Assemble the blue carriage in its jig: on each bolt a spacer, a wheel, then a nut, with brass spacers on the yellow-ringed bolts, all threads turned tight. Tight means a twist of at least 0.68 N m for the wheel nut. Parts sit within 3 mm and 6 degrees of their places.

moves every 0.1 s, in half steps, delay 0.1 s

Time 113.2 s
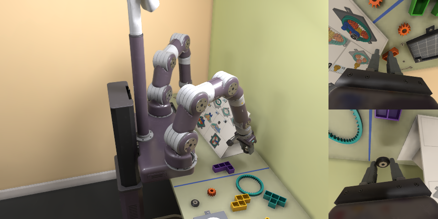C532 R605733518531593521444500583038e558620485 L542734629519593532414500552024e520614594

R483500402500520500500
R486500413500518500500
R491500433498514501500
R495500455498510501500
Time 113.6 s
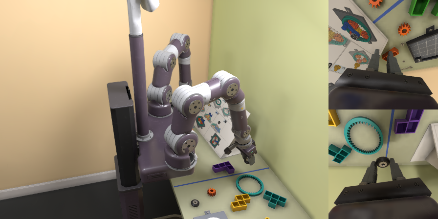C532 R602734500533593516457500590038e556617477 L542734629519593532414500552024e520614594

R498500477
R499500489500502500500
hold
hold
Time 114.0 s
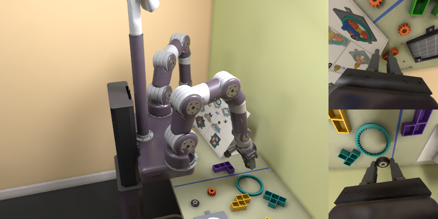C532 R602734496533593515460500591038e556617475 L542734629519593532414500552024e520614594

hold
hold
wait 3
B499502500
R499498498 B495508500
